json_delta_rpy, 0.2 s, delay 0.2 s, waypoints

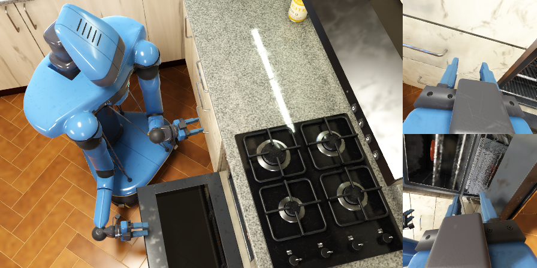R 420 -354 408, 74 63 -21, 18 -50 -85, 44. L 396 177 658, 55 80 -23, 82 -57 0, 50. Camera 853 -567 2338, -22 38 -90, 85 53 2

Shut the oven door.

{"right": {"position": {"x": -60.8, "y": -37.3, "z": -62.2}, "rotation": {"roll": 14.2, "pitch": 7.3, "yaw": -3.2}}, "left": {"position": {"x": 0.1, "y": -0.7, "z": 0.0}}}
